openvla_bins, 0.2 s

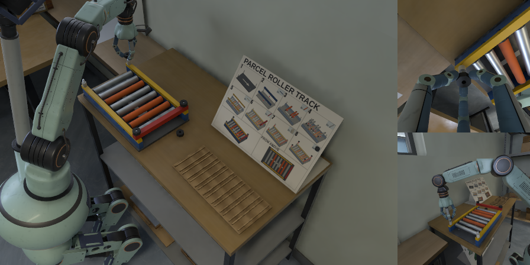R -300 -329 1627, -7 73 68, -47 58 -67, 24, tips 0 -19 145, 17 10 146, -18 10 146. Base. Camera 1108, 0 -66 -75

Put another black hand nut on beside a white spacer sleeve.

128 128 129 128 128 128 16 128 128 128 128 128 128 128 128 128 128 128 128
